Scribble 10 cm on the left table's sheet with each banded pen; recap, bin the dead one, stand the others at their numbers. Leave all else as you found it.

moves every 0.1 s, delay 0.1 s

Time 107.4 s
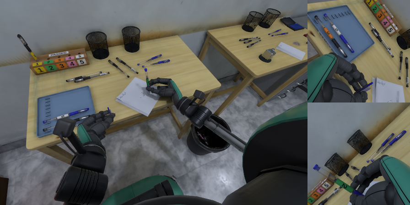C556 R504609340402513514513498599005t515536625i523557626m506556625r490543556l478542551e600587247 L472600302541540582588460475005t515463624i524444625m506443626r490457556l478458551e443602184 E476546

R513500509
R508500514
R502500515
R495500514
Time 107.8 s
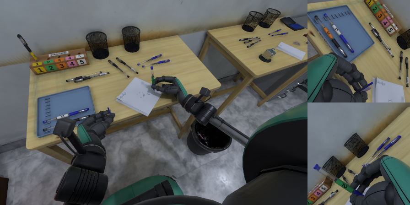C556 R509609343402513513513498599005t515536625i523557626m506556625r490543556l478542551e603584249 L472600302541540582588460475005t515463624i524444625m506443626r490457556l478458551e442602184 E476546

R490500511
R486500506
R486500499
R488500492
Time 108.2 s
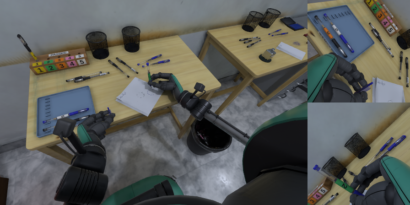C556 R504609347402513513513498599005t515536625i523557626m506556625r490543556l478542551e601586254 L472600302541540582588460475005t515463624i524444625m506443626r490457556l478458551e443602184 E476546

R492500488
R498500486
R504500487
R509500489
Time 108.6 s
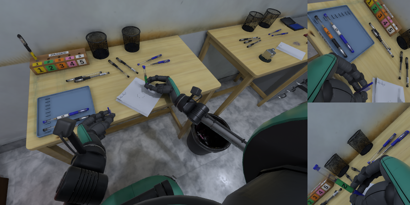C556 R502609342402513513513498599005t515536625i523557626m506556625r490543556l478542551e599588250 L472600302541540582588460475005t515463624i524444625m506443626r490457556l478458551e443602184 E476546

R512500494
R513500500
R511498506
R508495511
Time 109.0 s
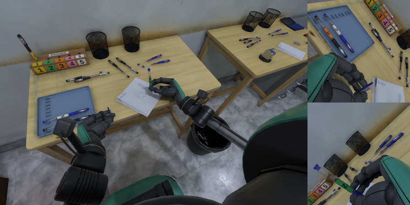C556 R507609341402513513513498599005t515536625i523557626m506556625r490543556l478542551e602585247 L472600302541540582588460475005t515463624i524444625m506443626r490457556l478458551e442602184 E476546

R504491512
R500488510
R498490506
hold
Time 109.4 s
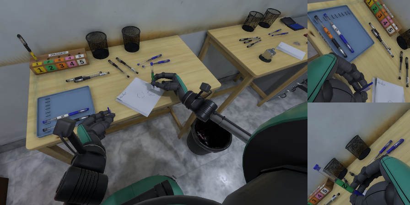C556 R508605345402513513513498599005t515536625i523556626m506556625r490543556l478542551e604583251 L472600302541540582588460475005t515463624i524444625m506443626r490457556l478458551e442602184 E476546

R500498500
hold
hold
R493492501496502498500 L502501512500503498500
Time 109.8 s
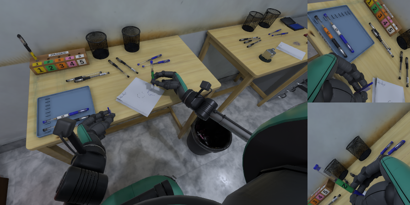C556 R508605345402513513513498599005t515536625i523556626m506556625r490543556l478542551e604583252 L472600302541540582588460475005t515463624i524444625m506443626r490457556l478458551e442602184 E476546

R485484501492504497500 L504502526501507496500t503482493m499509495
R479477502489506496500 L506502541502511494500e491506536
R476474502486507495500 L507503551503513492500e486504544
R474472502485507495500 L508502556503514491500e485501549
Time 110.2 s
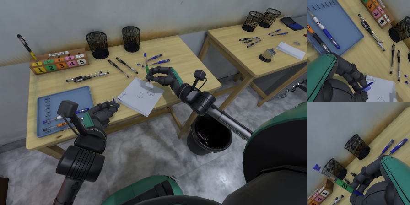C556 R502598346404520518520509598005t515536625i523556626m506556625r490543556l478542551e603584253 L474600314553536577582455465005t515463624i524444625m506444625r490457556l478458551e441603192 E476546

R473474502485507495500 L507502554503514492500e485498547
R472479503485507494500 L505501544503512493500
R470482503486507494500 L504501532502509495500
R470487502487506495500 L502500518501505497500
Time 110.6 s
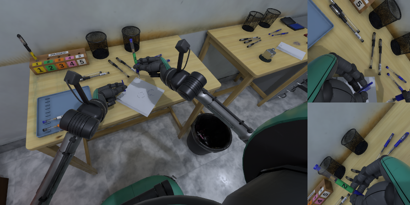C556 R491588347408531522531528591005t515536625i523556626m506556625r490543556l478542551e594590262 L477601334569526568569448450005t515463624i524444625m506444625r490457556l478458551e436603211 E476546

R471492502488506495500e460511531
R474496502489505496500t502518493i499491496
R478496502491504496500
R486498501494502498500
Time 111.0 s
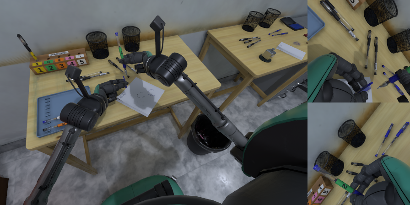C556 R479586348412541524541540582005t515536625i524556625m506556625r490543556l478542551e577595275 L478601337571525566567447448005t515463624i524444625m506444625r490457556l478458551e435602215 E476546

hold
hold
hold
hold
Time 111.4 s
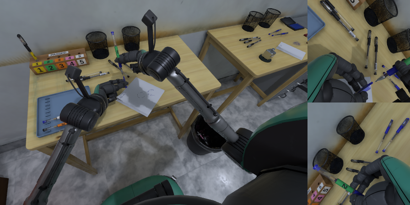C556 R477585348413542524542542580005t515536624i524556625m506556625r490543556l478542551e572596278 L478601337571525566567447448005t515463624i524444625m506444625r490457556l478458551e434602215 E476546

R501505498499499498500 L499497502
R502510496498499497500 L498494504
R503511495 L498492505
R503510494 L499493504
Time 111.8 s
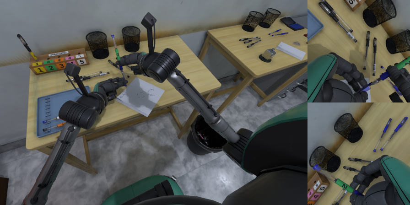C556 R477588347414545522542542580005t515536624i524556625m506556625r490543556l478542551e572596277 L477600338571525566567447448005t515463624i524444625m506444625r490457556l478458551e434602216 E476546

R502508494 L499494503
R502506495 L499495503
L499497502
hold
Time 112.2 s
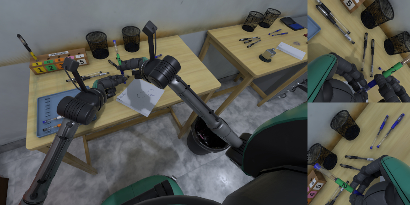C556 R478591345413545522542542580005t516536624i524556625m506556625r490543556l478542551e574597274 L477598339571525566567447448005t515464624i523444625m506444625r490457556l478458551e434602218 E476546

R500501499
hold
Rt500514496i498494498m499492497 Lt502483494m500507497
Rt500505499i499498499m500497499 Lt501485495i498509497m500506497
Rt500499500i500501500m500501500 Lt501487496i498508498m500505498
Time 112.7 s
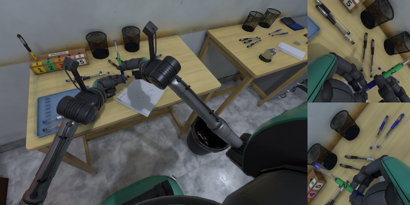C556 R478591345413545522542542580005t516536625i524556625m506556625r490543556l478542551e574597274 L477598339571525566567447448005t515464624i523444625m506444625r490457556l478458551e434601218 E476546

Rt500499500 Lt501488496
Rt500498500i500502500m500502500 Li499507497m500504498
Rt500498500i500502500m500502500 Lt501489496
Rt500495499i500506500m500506500r500499501l500499501
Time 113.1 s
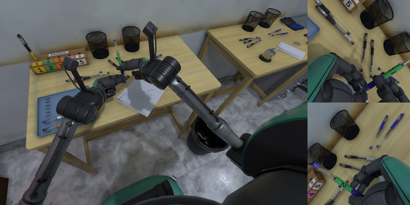C556 R478591345414545522542542580010t516534625i524558625m506558625r490543556l478542551e574597274 L476597339571525566567447448005t515464624i523444626m506444625r490457556l478458551e434601218 E476546

Rt499496499r500499502 Lt501490497i499506498
Rr500498506l500499504
Rr500499504l501497505
R502499500l501499506 Lm500504499
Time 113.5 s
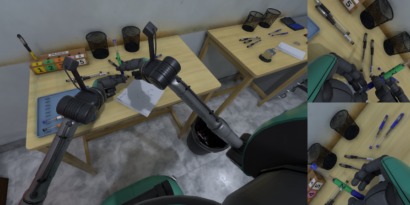C556 R478591345414545522542542580020t515529624i524564625m506564625r490541559l478541552e574597274 L477597339571525566567447448006t515464624i523444625m506444625r490457556l478458551e434601218 E476546

R511494498500497500500r500498503
R521489495500495500500r500498503l500501503 L499499500500500501500
R526486493500494500500r500499503l500500502e530487499 L494496500500501507500
R524487494500494500500 L487492501501502514500
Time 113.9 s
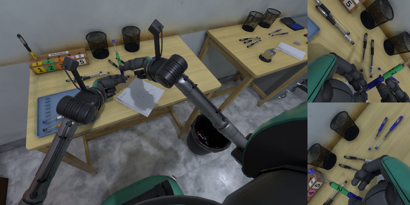C556 R483589344413545519540542581020t515529624i524564625m506564625r490539563l478540558e579595273 L476597339571525566567447448006t515464624i523444625m507443626r490457556l478458551e434601218 E476546

R514491496r500501501 L479487503501503522500e478490513
Rr500501501 L473484504501503529500e473486516
R500499500i499500500r500501501 L470483504502503532500e472484517
L470483504502504533500
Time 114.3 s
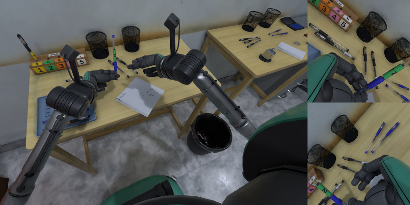C556 R489585342412545514535542583020t515529624i524564625m506564625r490540565l478539560e587592273 L468593340563544564577469445006t515464624i523444625m507443626r490457556l478458551e426598223 E476546

L470483504502504533500
L471483504502504533500
L471483504502504533500
L471483504502503533500e476480509
